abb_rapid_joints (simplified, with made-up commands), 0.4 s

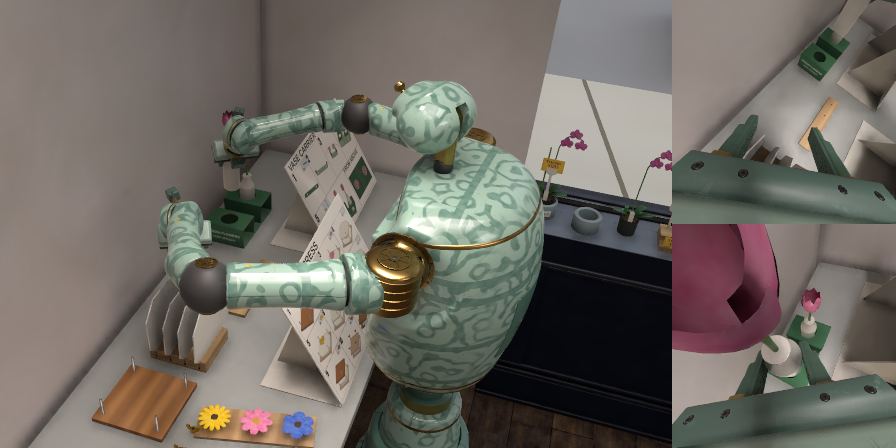R joints 91 20 -94 65 80 -104 128, 666 -245 248, 46 -49 -74, -73 -68 0, 43. L joints 97 37 -105 90 108 -43 6, 576 93 233, 35 -53 -77, -82 -57 1, 70. Torso joints 428. Base. Camera -263 1214 1303, 32 -74 -59, -91 -42 4
T_ROB_R: MoveAbsJ [90.6,20.4,-94.2,64.7,80.3,-104.3,127.7], v10, fine, tool0;
T_ROB_R: g_MoveTo 43.0;
T_ROB_L: MoveAbsJ [97.0,37.3,-105.3,90.3,108.4,-43.4,5.8], v10, fine, tool0;
T_ROB_L: g_MoveTo 70.2;
Set_torso [428.4];
Set_base [0.0,0.0,0.0];

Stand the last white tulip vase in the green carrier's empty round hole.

T_ROB_R: MoveAbsJ [83.7,17.2,-97.3,57.7,71.5,-91.8,123.4], v200, fine, tool0;
T_ROB_R: g_MoveTo 37.0;
T_ROB_L: MoveAbsJ [96.8,37.3,-105.3,90.3,108.3,-43.2,5.7], v10, fine, tool0;
Set_torso [429.5];
